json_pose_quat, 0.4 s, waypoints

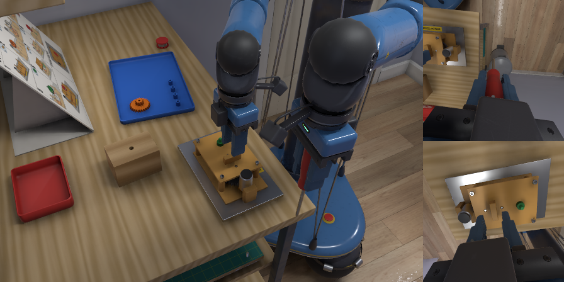R 474 -140 111, 0 0 -100, -68 -73 0, 30. L 614 22 236, 0 0 -100, 77 64 0, 27. Base. Camera 1045 14 723, -66 -23 -72, -34 94 0
{"right": {"position": [0.474, -0.140, 0.111], "rotation": [0.001, -0.930, 0.368, 0.000], "gripper": 0.030}, "left": {"position": [0.614, 0.022, 0.236], "rotation": [0.003, 0.426, 0.905, -0.001], "gripper": 0.027}, "base": [0.000, 0.000, 0.000]}

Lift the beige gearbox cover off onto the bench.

{"right": {"position": [0.473, -0.141, 0.071], "rotation": [0.001, -0.928, 0.372, 0.000]}, "left": {"position": [0.613, 0.021, 0.236], "gripper": 0.000}}
